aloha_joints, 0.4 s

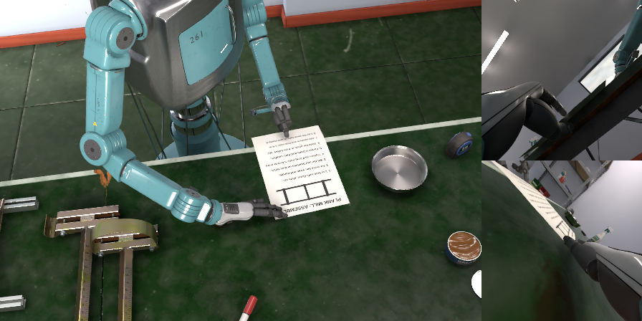R joints 9 31 -11 86 72 -45 -63, 475 -262 724, 24 12 -96, 63 74 25, 29, tips 55 104 75, 26 143 96, 4 153 102. L joints 0 12 -34 64 -2 61 8, 377 37 759, 74 -61 -27, -21 16 -96, 8, tips 15 -30 124, 15 -63 125, 6 -43 74. Torso joints 308. Camera 1008 -804 2078, -42 42 -81, 77 64 -7
[-0.008, 0.201, -0.595, 1.111, -0.029, 1.065, 0.133, 0.08, 0.015, -0.030, 0.124, 0.015, -0.063, 0.125, 0.006, -0.043, 0.074, 0.159, 0.544, -0.189, 1.502, 1.257, -0.793, -1.105, 0.31, 0.055, 0.104, 0.075, 0.026, 0.143, 0.096, 0.004, 0.153, 0.102, 0.308]

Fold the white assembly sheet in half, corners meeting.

[-0.008, 0.201, -0.595, 1.111, -0.029, 1.066, 0.133, 0.00, 0.015, -0.036, 0.124, 0.017, -0.054, 0.126, 0.006, -0.043, 0.074, 0.162, 0.537, -0.194, 1.485, 1.260, -0.786, -1.120, 0.30, 0.056, 0.103, 0.075, 0.027, 0.144, 0.097, 0.005, 0.153, 0.102, 0.308]
